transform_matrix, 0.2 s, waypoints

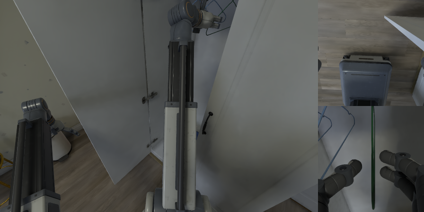R 324 -721 1324, 3 -98 -19, -100 -3 -2, 22, tips 0 -20 146, 12 19 146, -12 19 146. L 670 -26 826, 0 0 -100, 0 -100 0, 126, tips 0 75 145, 12 -74 147, -12 -74 147. Camera 19 -63 1437, 52 -55 -65, -73 -68 0
right matrix: -0.010 -1.000 0.028 0.324 -0.194 -0.025 -0.981 -0.721 0.981 -0.015 -0.194 1.324; gripper: 0.022; thumb: 0.000 -0.020 0.146; index: 0.012 0.019 0.146; middle: -0.012 0.019 0.146
left matrix: 1.000 -0.001 -0.002 0.670 -0.001 -1.000 0.001 -0.026 -0.002 -0.001 -1.000 0.826; gripper: 0.126; thumb: 0.000 0.075 0.145; index: 0.012 -0.074 0.147; middle: -0.012 -0.074 0.147

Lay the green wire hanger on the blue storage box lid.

right matrix: -0.010 -1.000 0.028 0.323 -0.193 -0.025 -0.981 -0.746 0.981 -0.015 -0.192 1.324; gripper: 0.023; index: 0.012 0.019 0.147
left matrix: 1.000 -0.001 -0.001 0.670 -0.001 -1.000 0.001 -0.026 -0.001 -0.001 -1.000 0.826
